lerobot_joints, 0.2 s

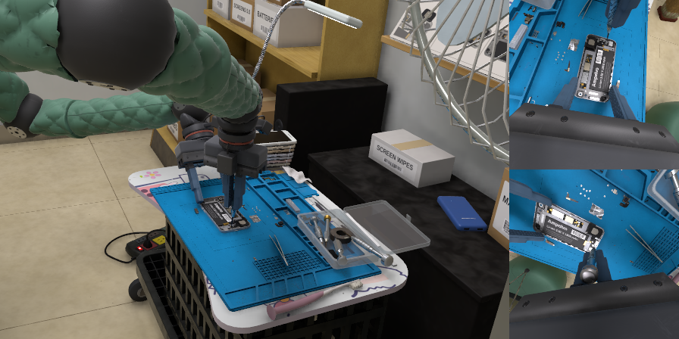R joints 91 23 -115 96 88 -65 15, 759 -5 68, 0 0 -100, 85 -53 0, 10. L joints 20 29 -28 106 61 -74 144, 729 104 24, 22 -64 -74, -94 -33 0, 57. Torso joints 440. Base. Camera 644 -1005 618, 14 89 -43, 99 -12 6
{"right_j1.pos": 91.0, "right_j2.pos": 23.4, "right_j3.pos": -115.1, "right_j4.pos": 95.7, "right_j5.pos": 87.7, "right_j6.pos": -65.0, "right_j7.pos": 14.6, "right_grip.pos": 9, "left_j1.pos": 19.6, "left_j2.pos": 28.6, "left_j3.pos": -27.7, "left_j4.pos": 106.3, "left_j5.pos": 60.6, "left_j6.pos": -73.6, "left_j7.pos": 143.6, "left_grip.pos": 51, "t1.pos": 439.5, "forward.pos": 0.0, "left.pos": 0.0, "turn_left.pos": 0.0}

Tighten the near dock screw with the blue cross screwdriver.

{"right_j1.pos": 90.9, "right_j2.pos": 23.6, "right_j3.pos": -114.7, "right_j4.pos": 95.7, "right_j5.pos": 87.7, "right_j6.pos": -65.5, "right_j7.pos": 33.4, "right_grip.pos": 0, "left_j1.pos": 19.7, "left_j2.pos": 28.6, "left_j3.pos": -27.8, "left_j4.pos": 106.5, "left_j5.pos": 60.3, "left_j6.pos": -73.8, "left_j7.pos": 143.9, "left_grip.pos": 52, "t1.pos": 435.6, "forward.pos": 0.0, "left.pos": 0.0, "turn_left.pos": 0.0}
